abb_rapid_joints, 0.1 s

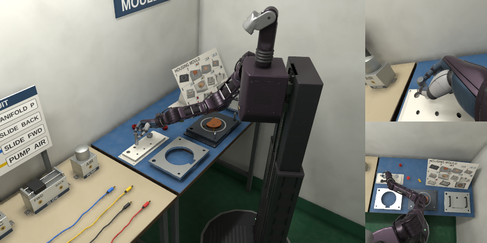R joints 21 24 -40 92 -11 -44 116, 589 -84 103, 55 60 -58, 74 -68 0, 6, tips 13 26 104, 14 51 105, 6 38 53, -8 34 48, -18 34 44. Torso joints 772. Base. Camera 238 1174 1070, 8 -82 -57, -100 -10 0
MoveAbsJ [21.5,24.5,-39.8,92.5,-10.7,-44.4,116.4], vmax, fine, tool0;
g_MoveTo 6.3;
Set_thumb [12.5,25.6,104.4];
Set_index [13.8,51.4,105.1];
Set_middle [5.8,37.6,53.0];
Set_ring [-8.1,34.0,48.4];
Set_little [-17.9,33.9,43.8];
Set_torso [772.3];
Set_base [0.0,0.0,0.0];

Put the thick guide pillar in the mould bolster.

MoveAbsJ [14.2,31.4,-37.8,104.4,-12.1,-48.0,119.7], vmax, fine, tool0;
g_MoveTo 0.0;
Set_thumb [13.8,34.2,102.2];
Set_index [13.8,43.4,103.1];
Set_middle [5.8,37.8,52.6];
Set_ring [-8.1,35.0,47.4];
Set_little [-17.9,34.9,42.8];
Set_base [0.1,-0.1,0.0];
